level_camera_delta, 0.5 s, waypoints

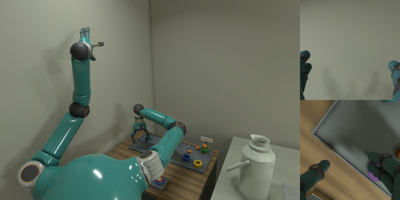R -95 680 1111, 0 100 -1, 97 1 24, 63, tips 0 -43 146, 12 37 147, -12 38 147. L -308 26 980, -13 -8 99, 11 99 9, 126, tips 0 75 145, 12 -74 147, -12 -74 147. Base. Camera 756, -2 33 94, 100 5 0

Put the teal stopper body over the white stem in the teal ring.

R547510636502501499493t500505500i500499499m500499499 L500500500 B500500500
